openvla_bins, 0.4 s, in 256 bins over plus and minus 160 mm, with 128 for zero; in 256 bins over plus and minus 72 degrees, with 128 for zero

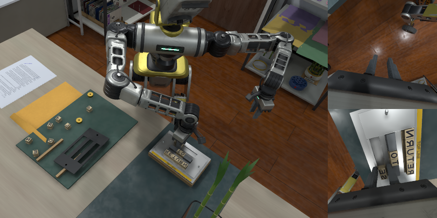R 73 148 1221, -12 63 77, -60 57 -56, 27. L 404 18 1295, -13 63 77, -17 -78 61, 28. Base. Camera 1075, 13 -63 -77

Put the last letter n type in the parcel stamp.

118 108 103 128 128 127 63 128 128 128 128 128 128 65 128 128 128
